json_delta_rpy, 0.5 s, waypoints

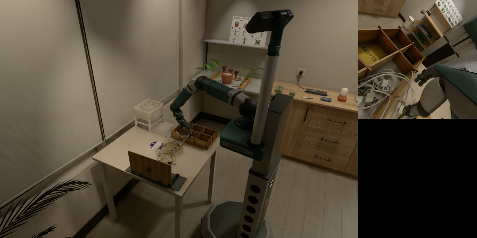R 540 -63 86, 7 14 -99, -99 -8 -8, 64, tips 15 7 124, 24 86 126, 6 86 125. Base. Camera -329 1239 1151, 50 -70 -51, -82 -58 0

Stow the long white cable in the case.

{"arm": {"position": {"x": 0.3, "y": 0.1, "z": -48.7}, "rotation": {"roll": 0.1, "pitch": -0.3, "yaw": 0.0}, "thumb": {"thumb_x": 0.1, "thumb_y": 0.2, "thumb_z": -0.1}, "index": {"index_x": -0.1, "index_y": 0.5, "index_z": -0.1}, "middle": {"middle_x": 0.0, "middle_y": 0.2, "middle_z": 0.0}}, "base": {"forward": 0.1, "left": 0.0, "turn_left": 0.0}}
